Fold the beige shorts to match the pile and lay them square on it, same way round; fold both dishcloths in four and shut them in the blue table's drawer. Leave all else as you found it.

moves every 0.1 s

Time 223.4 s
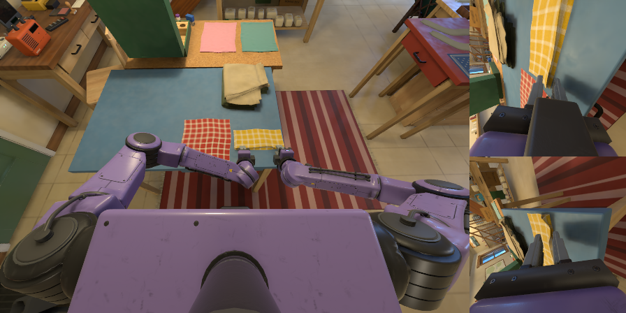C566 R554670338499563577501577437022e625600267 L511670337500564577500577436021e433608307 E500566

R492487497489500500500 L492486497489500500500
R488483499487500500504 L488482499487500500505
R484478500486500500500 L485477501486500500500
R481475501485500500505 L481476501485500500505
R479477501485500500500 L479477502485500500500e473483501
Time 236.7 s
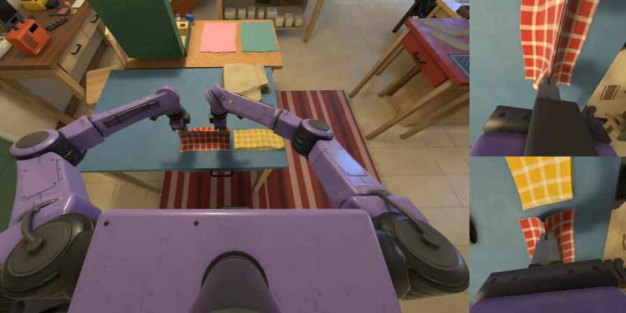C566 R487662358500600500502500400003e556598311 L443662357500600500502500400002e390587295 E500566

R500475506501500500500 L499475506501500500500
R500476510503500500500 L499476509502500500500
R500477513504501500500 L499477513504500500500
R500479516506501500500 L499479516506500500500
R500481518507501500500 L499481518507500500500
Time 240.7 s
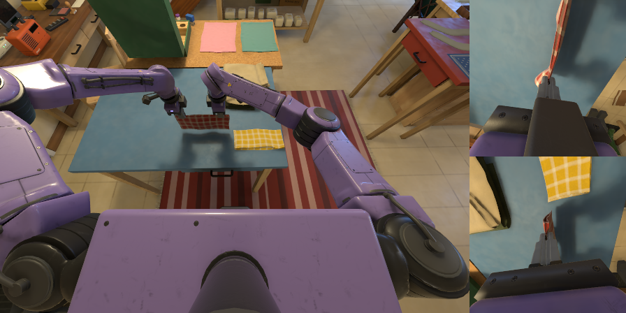C566 R487646369500599513501513401003e556590314 L443646368500599513502513401002e400550302 E500566

Le532465505
Le534468504
Le536472504
Le536475503
Le537478503
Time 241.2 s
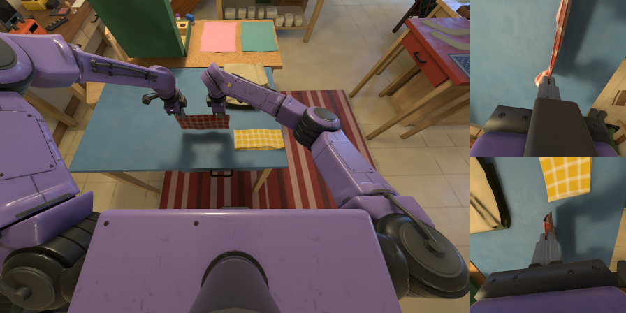C566 R487645369500599513501513401003e556590314 L443646368500599513502513401002e414537304 E500566

Le537482502
Le536485502
Le535488501
Le535490501
Le534493500
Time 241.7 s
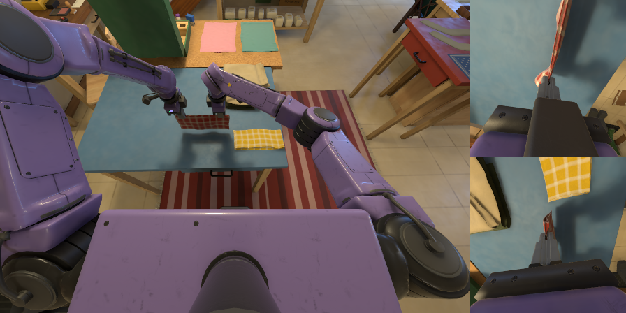C566 R487646369500599513501513401003e556590314 L443646368500599513502513401002e430531304 E500566

R500500500 L499500500501501500500e530495500
R499502500502500500500 L499502500502501501500
R498505499504500500500 L499505499504501501500
R497509498506500500500 L498509498506501501500
R497512497507500500500 L497512496508501500500
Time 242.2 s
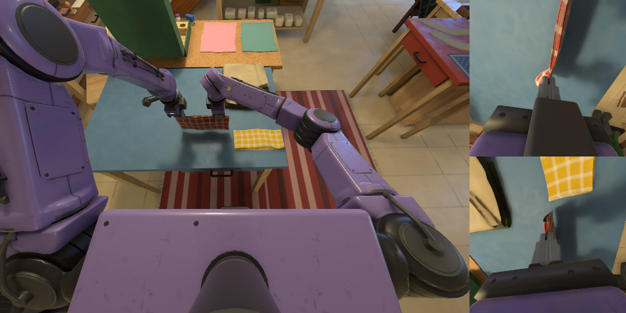C566 R486648368500598518501518402003e556591313 L442648368499598518500518402002e438529304 E500566

R497514495510500500500 L497515495510500500500
R498517494512500500500 L498517493511500500500
R499518491514500500500 L500518490513500500500
R500519488514500500500 L500519488514500500500
R501519485514500500500 L501519485515500500500
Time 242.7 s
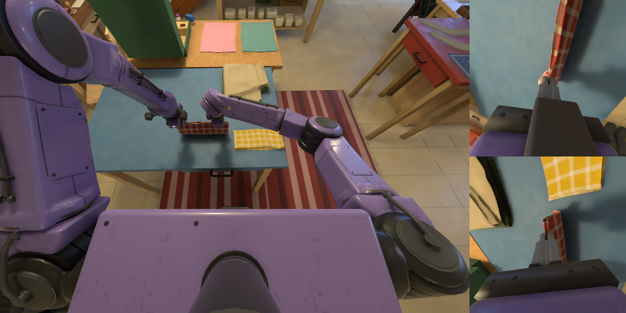C566 R485655365500594535501535406003e561597312 L441655365500594535500535406002e440530305 E500566

R501518483514500500500 L501519483515500500500
R501518482515500500500 L501517481515500501500
R501517481515500500500 L501516481515500501500
R501516481515500500500 L501515481515500500500
R501515481514500500500 L501515482515500500500e516520509
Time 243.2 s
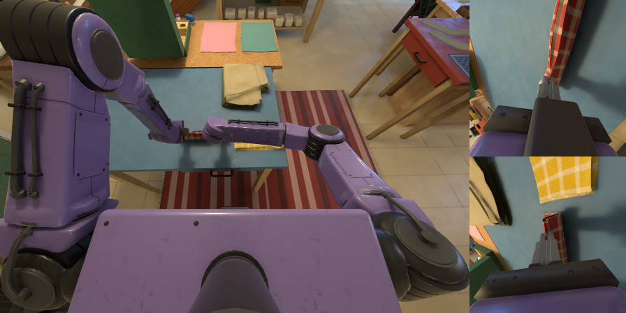C566 R486662357500584555501555416003e566602309 L442662357500584554500554416002e449534307 E500566

R501514482515500501500 L500514482515500500500e510522510
R500513483515500501500 L500513483515500500500e508526511
R500512484515500500500e501512493 L501512484515500500500e504527511
R501511484515500500500e500516491 L501511485515500500500e502530512
R501511484515500500500e500521488 L501511485516500500500e502533512
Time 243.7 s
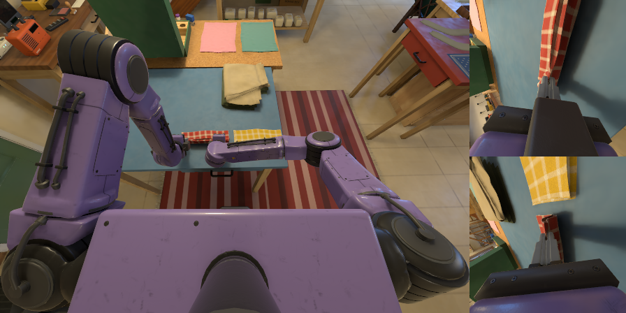C566 R486668350500570572501572430003e567607307 L442668350500570571500571430002e452545311 E500566

R501511485515500500500e500523485 L500510485515500500500e500535511
R500510486514500500500e499524484 L501509485515500500500e500535510
R501508487513500500500e499522484 L500508487513499500500e502533507
R501507488511500500500e499519486 L500507489512499500500e503531505
R501505490509500500500e499514488 L500505492510500500500e502526504
